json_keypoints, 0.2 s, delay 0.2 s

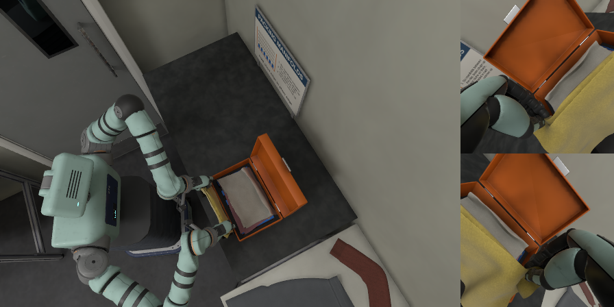R 542 -150 221, 5 2 -100, 93 35 5, 0, tips 12 37 104, 19 46 106, 3 45 106. L 478 18 221, 5 2 -100, -93 -36 -6, 0, tips 8 -40 101, 18 -43 104, 4 -53 104. Base. Camera 627 -246 1319, -3 33 -94, 99 -10 -7
{"right": {"points": [536.4, -152.5, 340.7, 533.1, -153.6, 220.3, 551.7, -146.5, 221.4], "thumb": [11.9, 37.1, 103.8], "index": [19.0, 46.4, 106.0], "middle": [3.2, 44.9, 105.8]}, "left": {"points": [471.5, 15.6, 340.6, 468.3, 14.7, 220.2, 486.9, 22.0, 221.3], "thumb": [8.3, -40.3, 101.1], "index": [17.8, -43.2, 104.1], "middle": [3.5, -53.3, 104.4]}, "base": [0.0, 0.0, 0.000]}

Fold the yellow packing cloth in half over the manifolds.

{"right": {"points": [530.7, -153.9, 329.7, 525.1, -156.4, 209.4, 543.8, -149.3, 210.1], "thumb": [14.4, 48.5, 99.6], "index": [17.2, 35.5, 101.9], "middle": [3.8, 39.8, 103.5]}, "left": {"points": [465.5, 13.3, 329.3, 459.5, 12.3, 209.1, 478.1, 19.6, 209.8], "thumb": [16.0, -59.4, 90.9], "index": [16.7, -29.7, 96.3], "middle": [3.6, -45.6, 101.1]}, "base": [0.0, -0.1, 0.000]}
